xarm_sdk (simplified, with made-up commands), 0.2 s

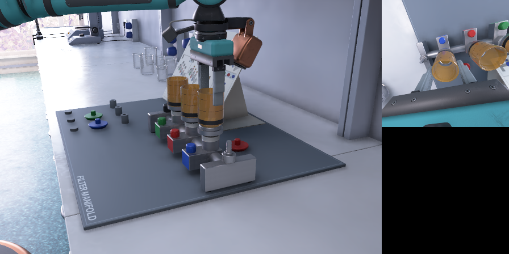R 726 -342 182, 0 0 -100, -3 100 0, 56. Base. Camera 410 -1029 391, 34 87 -35, 93 -37 -2
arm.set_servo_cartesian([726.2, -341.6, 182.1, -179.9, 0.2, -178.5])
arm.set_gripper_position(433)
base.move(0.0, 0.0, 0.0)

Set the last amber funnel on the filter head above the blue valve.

arm.set_servo_cartesian([726.2, -340.7, 178.5, -179.9, 0.2, -178.5])
arm.set_gripper_position(370)
